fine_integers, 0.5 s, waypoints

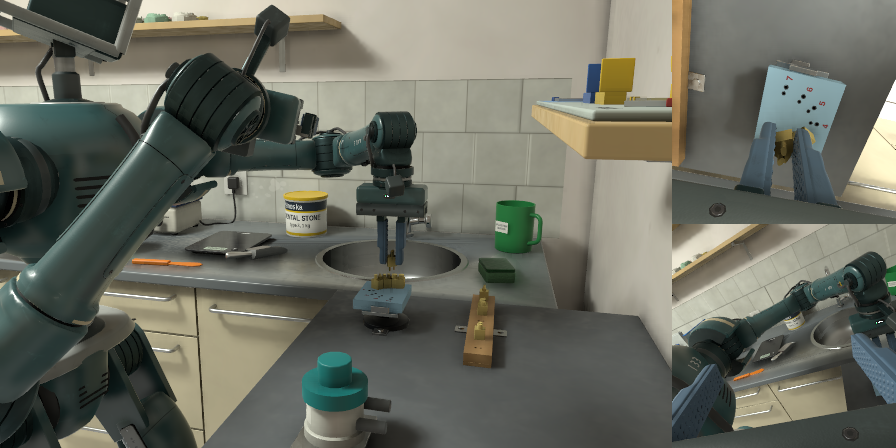R 387 -60 365, -32 95 -7, 93 30 -23, 110. L 463 233 121, 1 0 -100, -99 -10 -1, 16. Base. Camera 722 -662 384, -36 91 -22, 93 37 -1
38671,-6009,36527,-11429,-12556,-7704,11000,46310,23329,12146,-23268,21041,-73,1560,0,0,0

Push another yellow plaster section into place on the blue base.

38686,-6005,36520,-11435,-12557,-7706,11000,42922,22877,9452,-23340,21092,18,3,-3,-21,0
